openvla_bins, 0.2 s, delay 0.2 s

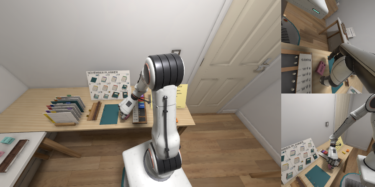R -127 179 828, -27 49 83, -59 59 -55, 54, tips 21 15 177, 21 118 178, 9 62 99, -14 59 86, -30 56 78. Base. Camera 782, 0 -69 -73

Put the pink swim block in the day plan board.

128 128 128 128 128 128 112 128 128 128 128 128 128 128 128 129 128 128 129 128 128 129 128 128 128
